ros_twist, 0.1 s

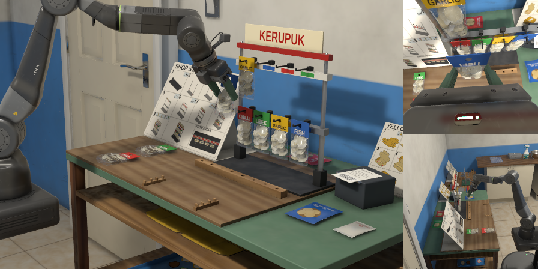R 597 -366 261, 57 0 -82, 0 -100 0, 63. Base. Camera -591 -1712 617, 61 75 -26, 78 -63 1

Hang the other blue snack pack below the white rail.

twist: {linear: {x: 0.091, y: -0.110, z: 0.100}, angular: {x: 0.02, y: -0.61, z: 0.02}}
gripper: {position: 0.059}
cmd_vel: {linear: {x: 0.000, y: 0.000}, angular: {z: 0.00}}
